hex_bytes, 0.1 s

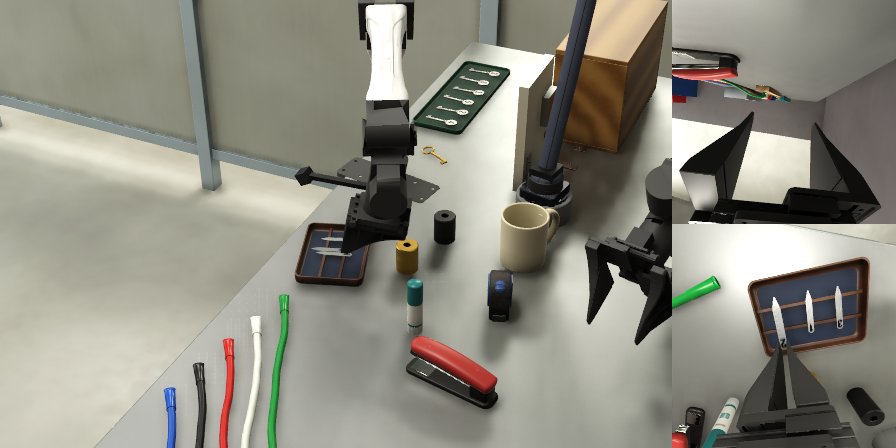R -22 1100 1515, -17 98 7, 13 -5 99, 8. L 360 1042 1220, -60 44 -67, 72 -7 -69, 75. Camera 1162, -2 57 82, 100 4 0

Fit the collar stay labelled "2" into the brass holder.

7E78097FE8077D9834FFF800800800800800800000
